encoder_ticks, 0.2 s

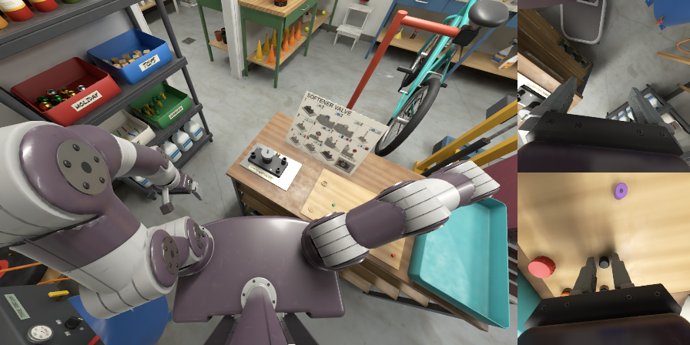R joints 70 59 24 77 1 21 -37, 208 -589 24, 1 0 -100, 56 83 1, 30. L joints 19 -19 31 137 0 31 -19, 235 246 281, 0 0 -100, 0 100 0, 94. Torso joints 848. Base. Camera 6 -4 856, 48 -1 -88, -3 -100 0
2844,2716,2318,2924,2062,2282,1630,30,2262,1834,2402,3607,2050,2397,1832,94,848,0,0,2048

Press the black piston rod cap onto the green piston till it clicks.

2844,2716,2319,2924,2062,2281,1629,30,2262,1834,2402,3607,2049,2397,1833,94,848,0,0,2048
